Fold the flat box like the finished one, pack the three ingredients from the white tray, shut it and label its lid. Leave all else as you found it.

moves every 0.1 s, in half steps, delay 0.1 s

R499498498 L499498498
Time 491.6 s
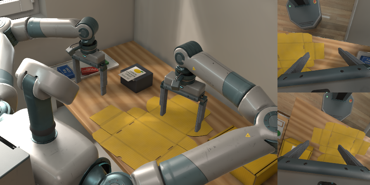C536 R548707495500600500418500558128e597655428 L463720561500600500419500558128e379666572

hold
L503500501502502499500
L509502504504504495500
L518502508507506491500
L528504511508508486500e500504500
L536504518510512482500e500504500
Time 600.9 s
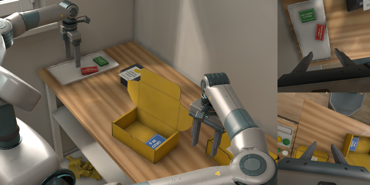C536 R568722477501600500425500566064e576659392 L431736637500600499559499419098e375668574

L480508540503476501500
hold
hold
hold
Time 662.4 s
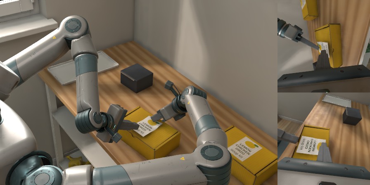C536 R527738536454575547570499571000e559680420 L511731516558557558460582459000e453651549

L516536519
L510544513
L505542509
L513528513
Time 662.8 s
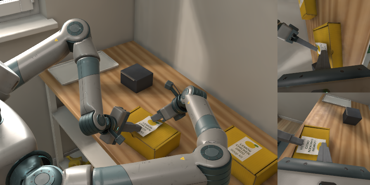C536 R527738536454576546570499571000e559680420 L513737519558557558460582459000e454655550

L520514523e497508506
L532508534
L544506546
L544506551
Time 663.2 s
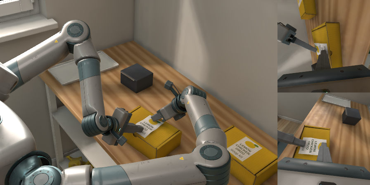C536 R528738536455576547571498571000e559680420 L516738521558557558460582459000e454656551

L544506551
L540506544500500500500
L533504536
L522504526
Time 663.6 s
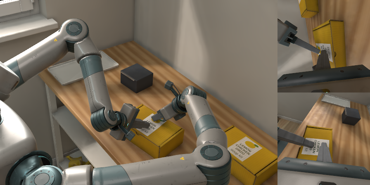C536 R528738536455575548571498570000e559680420 L522738527557558558460582459000e452657554

hold
hold
hold
hold
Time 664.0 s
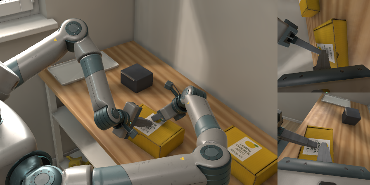C536 R528738536455575547571498571000e559680420 L524738529557558558460582459000e451657555

L502504508
R494508494 L498490504
R493482492 L492466498
R500456472495498499524 L469440499500500500525e474452504
R511430440 L439418499e454434513
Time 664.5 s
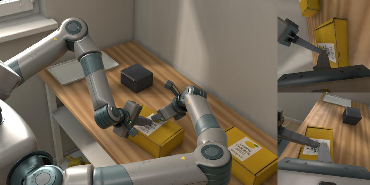C536 R528738536454576546570500571000e559680420 L524736530557558558460582459000e450656555

R522416408499500498540e503460415 L408410506502500499540e438426525
R528426383500500500526e502470394 L393414519502498499525e425432535
R530434387500500500519 L395424518500498500519e424438536
R531446396 L405434519e426446532
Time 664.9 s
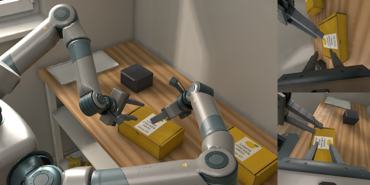C536 R531726522455577546571499571063e559674408 L510723531558557558460582460063e442645558

R525454413498498501509 L421446516500498500509
R518464431 L437458512
R510476454 L457470509
R504486475
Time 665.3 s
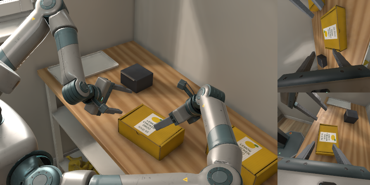C536 R536719508454577545570500571077e559672393 L498714533558557558460582459077e431637562

L488492503
hold
hold
hold
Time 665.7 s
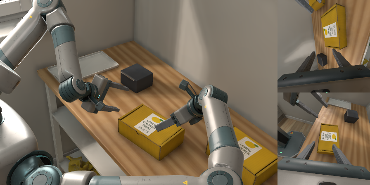C536 R536718506454577545570500571077e558672391 L496713534557557559460582459077e428635563

hold
hold
hold
hold
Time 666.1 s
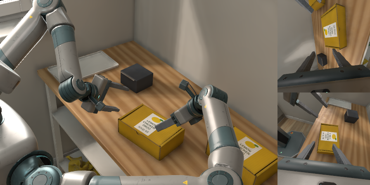C536 R536718506454577545570500571077e558672391 L496713534557557559460582459077e428635563

hold
hold
hold
hold
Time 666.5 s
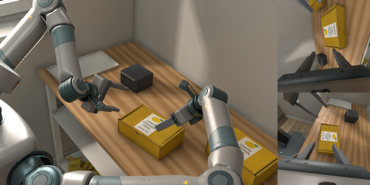C536 R536718506454577545570500571077e558672391 L496713534557557559460582459077e428635563

done
